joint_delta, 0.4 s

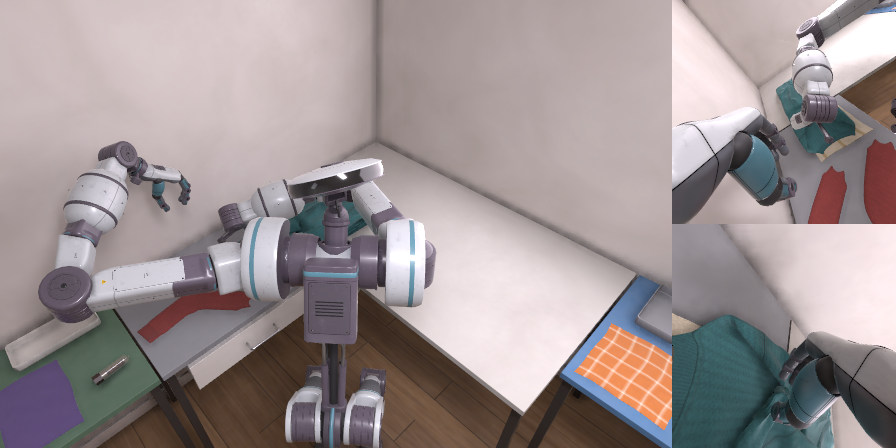R joints 116 -19 -99 94 50 -115 74, 510 322 64, 14 -58 -80, 94 34 -8, 41, tips 22 27 154, 29 88 155, 6 89 154. L joints 109 121 -58 118 128 -79 -41, 363 579 337, -3 4 -100, -74 67 5, 40, tips 21 -28 153, 30 -88 154, 6 -88 154. Torso joints 369. Base. Camera -788 -133 1292, 74 10 -66, 9 -99 -5

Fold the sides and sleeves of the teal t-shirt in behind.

R531518534542522518484499t500500500i500500500m500500500 L500500500501500501501501t499501500m500499499
